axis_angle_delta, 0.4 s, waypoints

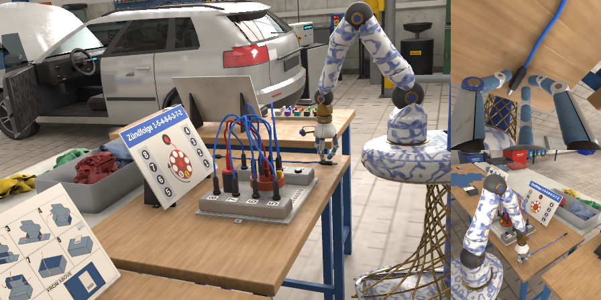R 349 -103 851, 0 -8 -100, -36 -93 7, 26, tips 0 -35 146, 12 6 147, -12 7 147. Base. Camera 550 1780 1496, 10 -95 -30, -99 -8 -9

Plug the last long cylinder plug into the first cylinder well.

position: -0.1 -0.2 -1.9; gripper: 2.6; thumb: 0.0 0.0 0.0; index: 0.1 0.0 0.0; middle: 0.0 0.0 0.0
base: 0.0 0.0 0.0
